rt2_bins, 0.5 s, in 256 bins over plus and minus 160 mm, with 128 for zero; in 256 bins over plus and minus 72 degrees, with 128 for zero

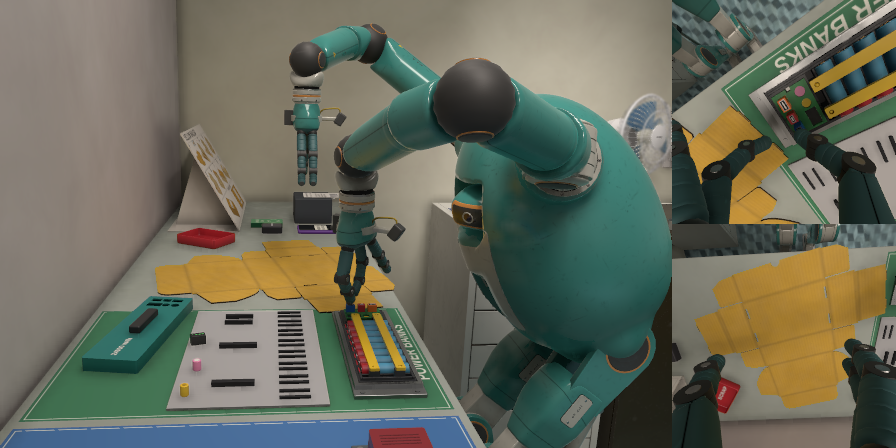R 465 -130 210, 0 0 -100, 0 100 0, 126, tips 0 -75 146, 12 74 147, -12 74 147. L 394 178 50, -3 -5 -100, 57 82 -6, 65, tips 0 19 144, 12 -104 128, -12 -21 147. Base. Camera 538 1155 386, -11 -97 -22, -99 10 3

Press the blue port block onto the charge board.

0 128 128 128 128 128 128 0 128 128 128 128 128 128 128 128 128 136 131 137 128 128 124 108 128 134 130 128 128 128 128 128 128 128 128 128
